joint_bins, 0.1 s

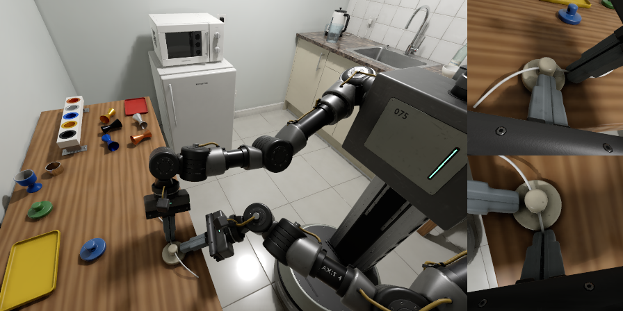R joints 64 -12 24 43 2 -97 85, 755 -131 20, 15 45 -88, 99 -3 15, 1. L joints 62 3 -81 75 3 -60 -107, 724 -78 26, 89 -21 -40, -23 -97 0, 0. Torso joints 673. Camera 746 205 595, -34 -66 -67, -91 41 5

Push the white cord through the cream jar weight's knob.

128 128 128 129 128 128 128 0 128 128 128 128 128 128 128 1 128
